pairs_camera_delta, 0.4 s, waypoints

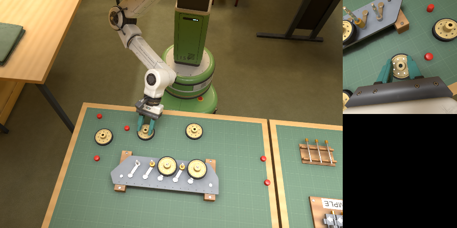R -109 65 1024, -24 89 38, -93 -33 18, 39. Base. Camera 949, 1 -51 -86

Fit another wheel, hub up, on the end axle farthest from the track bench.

position x=+0 y=+0 z=+0 grip=-39 | base forward=+0 left=+0 turn_left=+0.0
